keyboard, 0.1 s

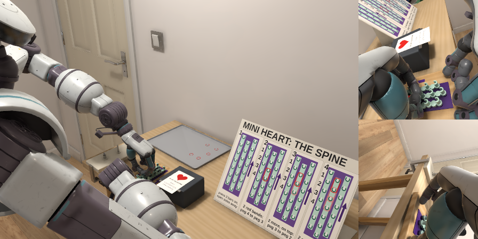R -218 800 1103, 42 75 51, -73 -6 69, 43, tips 13 16 152, 22 104 153, 9 54 93. L -172 790 1166, 3 100 -8, -91 6 42, 0, tips 22 -50 133, 29 -63 135, 9 -56 79. Camera 832, -2 44 90, 100 5 0

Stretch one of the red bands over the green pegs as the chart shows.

R> z4 L> a2 w2 q3
